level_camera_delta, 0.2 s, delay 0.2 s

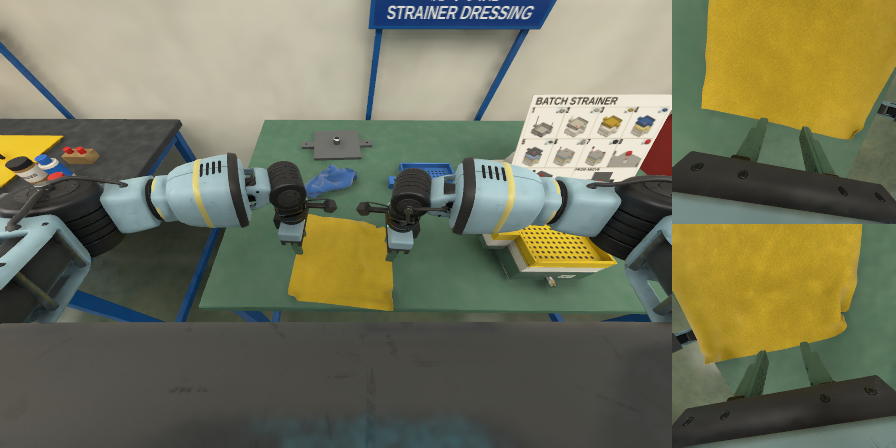R 141 516 290, 0 100 0, 8 0 100, 45. L -95 515 310, 1 100 0, -8 0 -100, 45. Base. Head 0 54. Camera 572, 0 81 58, 100 0 0

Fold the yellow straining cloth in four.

R497534500500500500500 L504533500500500500500 B500500500 E500500
